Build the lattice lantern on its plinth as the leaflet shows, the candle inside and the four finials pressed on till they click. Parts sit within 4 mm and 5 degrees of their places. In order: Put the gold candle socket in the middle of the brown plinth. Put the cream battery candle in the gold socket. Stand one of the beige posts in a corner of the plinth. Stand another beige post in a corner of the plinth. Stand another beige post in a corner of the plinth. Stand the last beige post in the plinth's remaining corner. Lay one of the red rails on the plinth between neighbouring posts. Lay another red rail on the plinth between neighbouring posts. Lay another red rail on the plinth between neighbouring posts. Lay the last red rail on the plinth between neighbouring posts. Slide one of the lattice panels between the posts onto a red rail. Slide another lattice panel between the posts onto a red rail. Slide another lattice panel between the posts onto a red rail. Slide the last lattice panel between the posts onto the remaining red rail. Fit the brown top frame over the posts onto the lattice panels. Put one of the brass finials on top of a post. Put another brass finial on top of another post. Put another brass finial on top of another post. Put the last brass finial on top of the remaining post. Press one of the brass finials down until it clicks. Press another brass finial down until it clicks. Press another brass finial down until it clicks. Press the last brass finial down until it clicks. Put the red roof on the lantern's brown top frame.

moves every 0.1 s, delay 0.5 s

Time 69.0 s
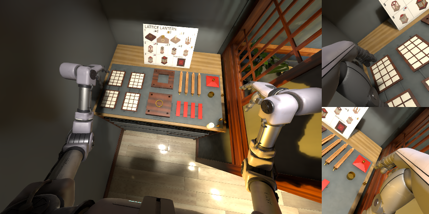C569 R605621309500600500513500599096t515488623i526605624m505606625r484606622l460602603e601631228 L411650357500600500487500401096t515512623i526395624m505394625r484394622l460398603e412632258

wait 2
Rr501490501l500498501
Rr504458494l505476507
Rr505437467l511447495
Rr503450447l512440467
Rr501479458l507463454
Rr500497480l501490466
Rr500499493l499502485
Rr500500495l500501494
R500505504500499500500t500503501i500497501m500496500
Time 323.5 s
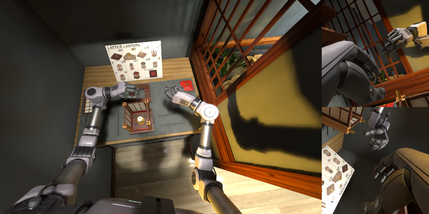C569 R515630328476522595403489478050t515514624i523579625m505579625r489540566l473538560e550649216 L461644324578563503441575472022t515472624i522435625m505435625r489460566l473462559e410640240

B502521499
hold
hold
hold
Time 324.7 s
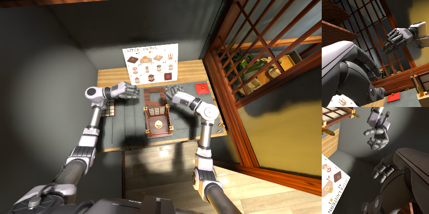C568 R519631330477522595403489478050t515514624i523579625m505579625r489540566l473538560e551650219 L466646326578563503440575472022t515472624i522435625m505435625r489460566l473462559e412642243

L469522513507471479500
L468523513506468480500
L469523512504467482500
L470523512502466483500
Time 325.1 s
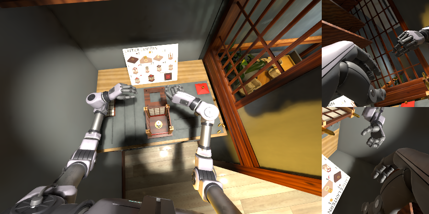C568 R519631330476522595403489478050t515514624i523579625m505579625r489540566l473538560e551650219 L460649329587546518460587469027t515474625i522432625m505432625r489460566l473462559e413643239

L470523512501465484500
L470523512499464485500
L470523512496464484500
L470522513494466483500
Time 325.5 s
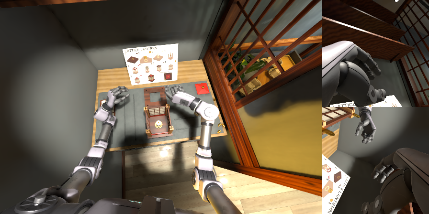C568 R519632330476522595403489478050t515514624i523579625m505579625r489540566l473538560e551650219 L446657336579516559503595470028t515475625i522432625m505432625r489460566l473462559e419648231

L471522513492467483500
L471523513490468482500
L473524513489470481500
L473523513487471480500
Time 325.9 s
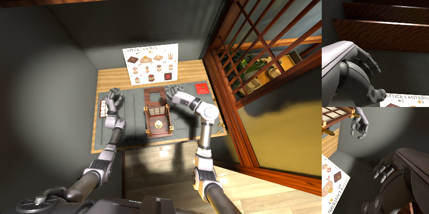C568 R519631330477522595403489478050t515514624i523579625m505579625r489540566l473538560e551650219 L430666342541501591539590482028t515475625i522432625m505432625r489460566l473462559e430651228

L474523513484473480500
L474522513481477480500
L475521513480481481500
L476520512477485481500
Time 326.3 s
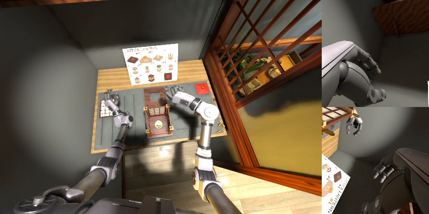C568 R519631330477522595403489478050t515514624i523579625m505579625r489540566l473538560e551650219 L416677348495507600566575498028t515475625i522432625m505432625r489460566l473462559e438651231

L477519510474489480500
L478517508473495480500
L479517507473500480500
L482516505476503482500
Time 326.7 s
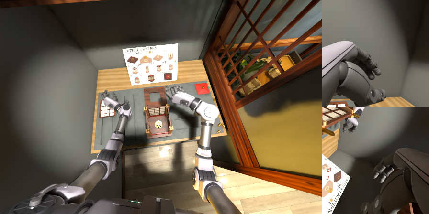C568 R519631330477522595403489478050t515514624i523579625m505579625r489540566l473538560e551650219 L403688353466536587584553511028t515475625i522432625m505432625r489460566l473462559e438649239

L486514503481505484500
L491513500488504488500
L495509499494503494500
L499506499
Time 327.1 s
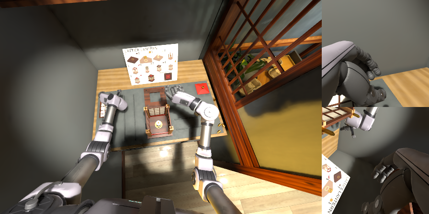C568 R519631330477522595403489478050t515514624i523579625m505579625r489540566l473538560e551650219 L393698355472574561595531507028t515475625i522432625m505432625r489460566l473462559e427644249

hold
hold
hold
hold
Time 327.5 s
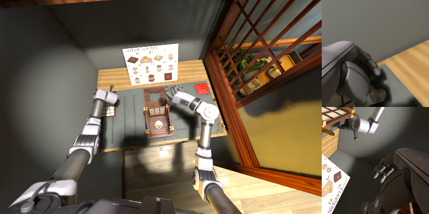C568 R519631330476522595403489478050t515514624i523579625m505579625r489540566l473538560e551650219 L388704356490589544599513498028t515475625i522432625m505432625r489460566l473462559e416637256

hold
L501501500
hold
L501500500
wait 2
L500504500
L500509500
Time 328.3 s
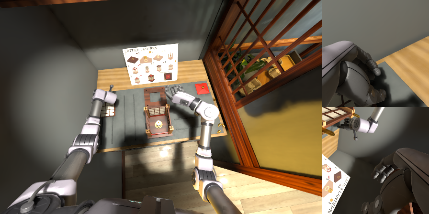C568 R519631330477522595403489478050t515514624i523579625m505579625r489540566l473538560e551650219 L388705356492591542599511496028t515475625i522432625m505432625r489460566l473462559e416637257

L501513499
L501515499
L500512498
L500506496
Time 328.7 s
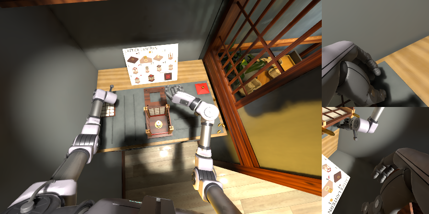C568 R519631330477522595403489478050t515514624i523579625m505579625r489540566l473538560e551650219 L389705356492591542599511496028t515475625i522432625m505432625r489460566l473462559e416637257

L501503489
L502501481
L502501472
L504501465
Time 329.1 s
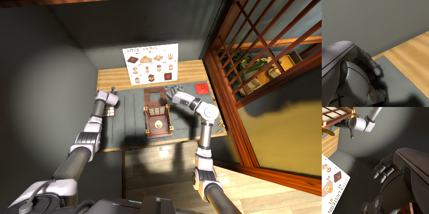C568 R519631330477522595403489478050t515514624i523579625m505579625r489540566l473538560e551650219 L389711356492591542599511496028t515475625i522432625m505432625r489460566l473462559e418636259

L505501460
L506501458
L506500457
L505500459
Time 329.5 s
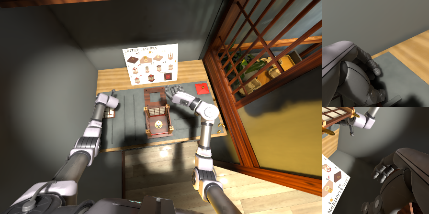C568 R519631330476522595403489478050t515514624i523579625m505579625r489540566l473538560e551650219 L389712349492591542599511496028t515475625i522432625m505432625r489460566l473462559e417639254

L505501459
L506501458
L506501457
L505501458
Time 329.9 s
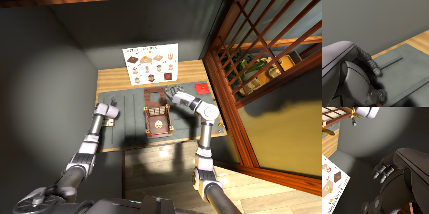C568 R519631330476522595403489478050t515514624i523579625m505579625r489540566l473538560e551650219 L392712332492591542599511496028t515475625i522432625m505432625r489460566l473462559e412644235

L505500458
L505500460
L505501463
L505501468
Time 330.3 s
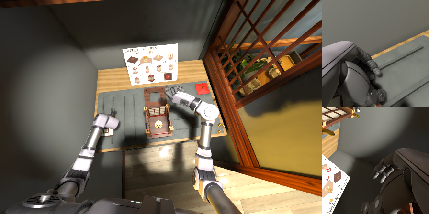C568 R519631330476522595403489478050t515514624i523579625m505579625r489540566l473538560e551650219 L394712316492590542599511496028t515475625i522432625m505432625r489460566l473462559e407645218

L504500476
L502498485
L500493493
L499488496501498501500
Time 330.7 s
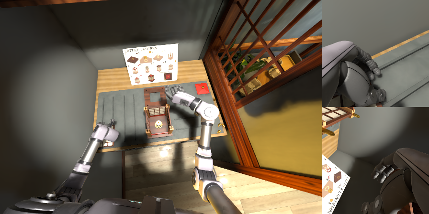C568 R519631330476522595403489478050t515514624i523579625m505579625r489540566l473538560e551650219 L397712295492590542599511496028t515475625i522432625m505432625r489460566l473462559e404642202

L499486491505494505500
L499489483509490510500
L499495472512486515500
L499500464513485520500
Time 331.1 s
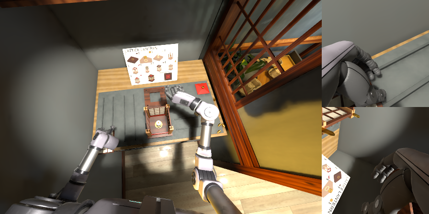C568 R519631330476522595403489478050t515514624i523579625m505579625r489540566l473538560e551650219 L398712286492591542599511496028t515475625i522432625m505432625r489460566l473462559e403640193

L501501459512488525500
L503499458508494529500
L506498457502502531500
L510498457497508533500
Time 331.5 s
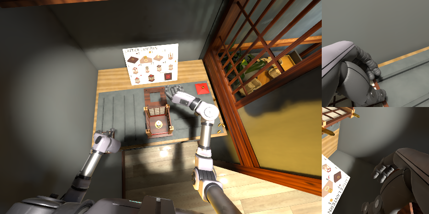C568 R519631330476522595403489478050t515514624i523579625m505579625r489540566l473538560e551650219 L397706282482586547598518505028t515475625i522432625m505432625r489460566l473462559e406640188

L513498459494514533500
L516500463491519532500
L517506466488523529500
L517511471487525525500
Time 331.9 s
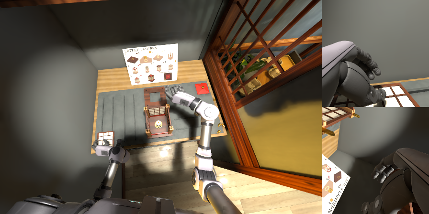C568 R519631330477522595403489478050t515514624i523579625m505579625r489540566l473538560e551650219 L396705263443562554581553525028t515475625i522432625m505432625r489460566l473462559e431643177

L516517479487523518500
L513520487488520513500
L508517495492514508500
L503511501496508503500
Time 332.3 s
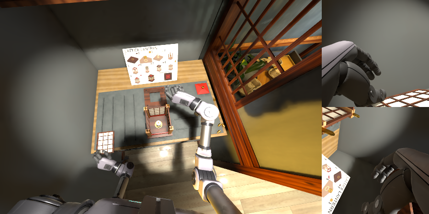C568 R519631330477522595403489478050t515514624i523579625m505579625r489540566l473538560e551650219 L401703246433539564551586501028t515475625i522432625m505432625r489460566l473462559e444641170

L501505502498503501500
L500502501
hold
hold
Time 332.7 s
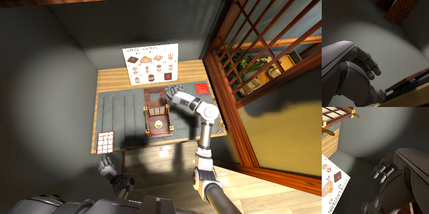C568 R519631330477522595403489478050t515514624i523579625m505579625r489540566l473538560e551650219 L408711239447536577523593472028t515475625i522432625m505432625r489460566l473462559e443640169

L496500505t500497500i500501500m500501500
L492501510t500494500i500504500m500505500
L488502515t500494500i500504500
L488502515t500495500i500505500m500505500
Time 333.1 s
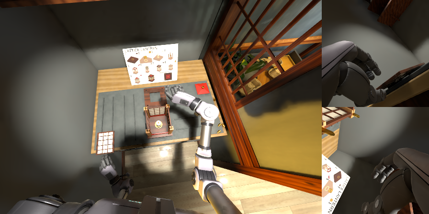C568 R519631330477522595403489478050t515514624i523579625m505579625r489540566l473538560e551650219 L409713239450537578520593468028t515475625i522432625m505432625r489460566l473462559e442641171

L492501510t500495500i500505500m500505500
L496501505t500495500i500505500m500505500
Lt500495500i500505500m500505500
Lt500495500i500505500m500505500
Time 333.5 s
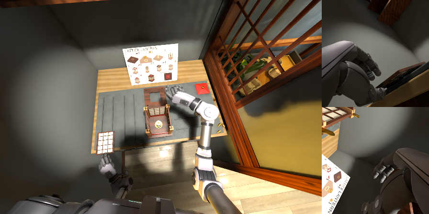C568 R519631330477522595403489478050t515514624i523579625m505579625r489540566l473538560e551650219 L406713242450537578520593468022t515471625i522434625m505435625r489460566l473462559e441642173

Lt500495500i500505500m500505500
Lt500499500i500505500m500500499
L500499500t501492497i500503498m500503498
L500498500t502480492i499508496m500508496r500500498l500500498
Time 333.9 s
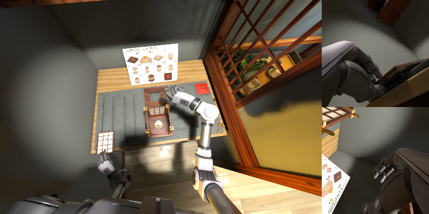C568 R519631330477522595403489478050t515514624i523579625m505579625r489540566l473538560e551650219 L403714246450537578520593468010t515465625i522440625m505441625r489460566l473462559e438643175

L500495500t504470486i499513494m500513494r500500497
L500490499t504470485i499516493m500514493l500500497
L500482499t504471486r500500497
L501474499500501500500r500500497l500500498
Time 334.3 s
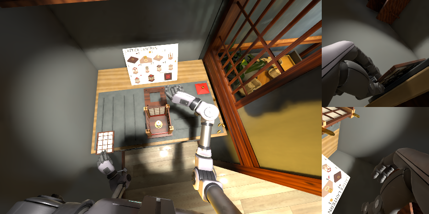C568 R519631330477522595403489478050t515514624i523579625m505579625r489540566l473538560e551650219 L403714246450537578520593468006t514464625i521444626m505443625r489460566l473462559e438643175

L503466501502503500500l500500498
L507460503506506501500r500499497l500500498
L516455506513512502500
L524454509519519502500t504474487m500515492r500499497l500499498
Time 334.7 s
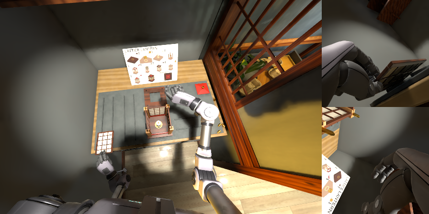C568 R519631330476522595403489478050t515514624i523579625m505579625r489540566l473538560e551650219 L403710246450537578520593468001t515460624i521444625m505445625r489460563l473462556e438642172

L531455511523525501500
L535456512526529500500
L537456513527532500500t504474488r500499499l500499499
L536459512525533500500
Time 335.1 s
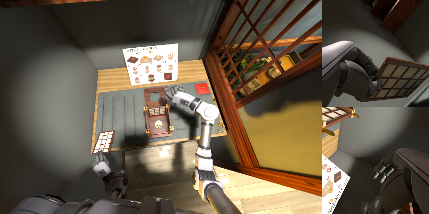C568 R519631330476522595403489478050t515514624i523579625m505579625r489540566l473538560e551650219 L405697247453534581518594471000t514459623i521444625m505444625r489459560l473462554e437634161

L536459511525534500500
L534461511523534501500
L534462511523534503500
L532463510522534505500
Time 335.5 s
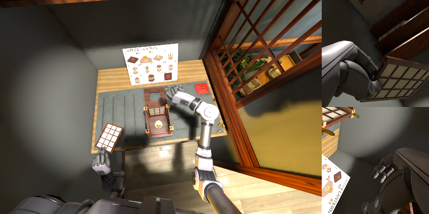C568 R519632330477522595403489478050t515514624i523579625m505579625r489540566l473538560e551650219 L419675252484505599511599497000t514459623i521444625m505444625r488458557l473461552e435633160

L532463510522534508500
L531463510522532511500
L532462510523531514500
L532462509523529517500
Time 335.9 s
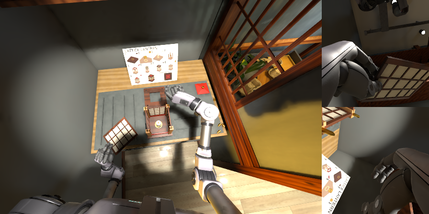C568 R519631330477522595403489478050t515514624i523579625m505579625r489540566l473538560e551650219 L438654257538467587518594528000t514459623i521444625m505444625r488458556l472460552e431638167

L532463509524526520500
L532463508525522522500
L531463507526516524500
L531462505528512526500
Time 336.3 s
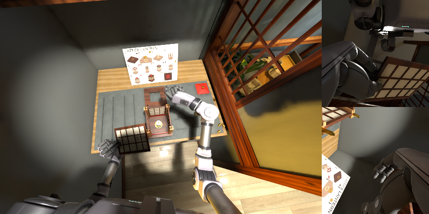C568 R519631330477522595403489479050t515514624i523579625m505579625r489540566l473538560e551650219 L454637259576453545524585547000t514459623i521444625m505444625r488458556l472460552e427644181

L528465505528506524500
L526467504527501522500
L519476503520498516500
L512484502514498510500
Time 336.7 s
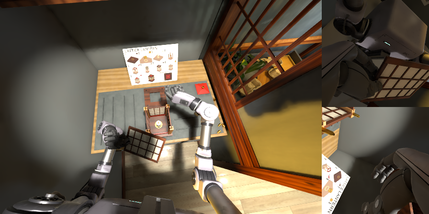C568 R519631330477522595403489479050t515514624i523579625m505579625r489540566l473538560e551650219 L467623261595469504521573565000t514459623i521444625m505444625r488458556l472460552e425650201

L506493501507499504500t505475489i499517493m500516491l500499499
hold
hold
hold
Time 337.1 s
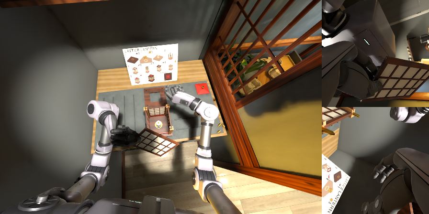C568 R519631330477522595403489479050t515514624i523579625m505579625r489540566l473538560e551650219 L481608262599511489505542591000t514459623i521444625m505444625r488458556l472460552e427651224

B500499499
L500499500 B499499492
B496498480
B493496465
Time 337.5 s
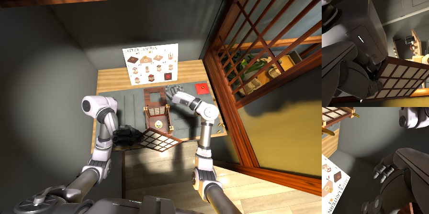C568 R519632330477522595403489478050t515514624i523579625m505579625r489540566l473538560e551650219 L483605262598518492501534594000t515459624i521443625m505444625r488458556l472459551e428650231

B491495451
B490494441
B488494433
B487494430
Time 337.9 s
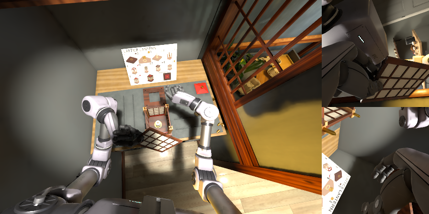C568 R519631330477522595403489478050t515514624i523579625m505579625r489540566l473538560e551650219 L483605262598518492501534594000t515459624i521444625m505444625r488458556l472459551e428650231

B487493429
L500500500500499500500 B487493432
B488494436
B490495445
